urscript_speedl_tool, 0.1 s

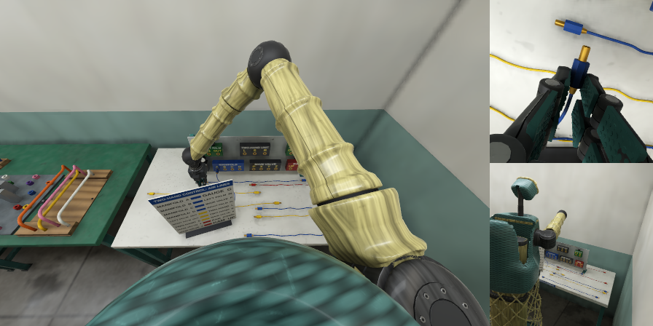R -239 765 523, 0 100 7, 100 0 2, 14. Base. Head -16 49. Camera 874, 0 75 66, 100 0 0

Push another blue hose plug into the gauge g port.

speedl(in_tool([0.033, -0.005, -0.001, 0.00, 0.00, 0.00]), a=5)
rq_move(255)
set_base([0.000, 0.000, 0.00])
set_head([0.00, 0.00])
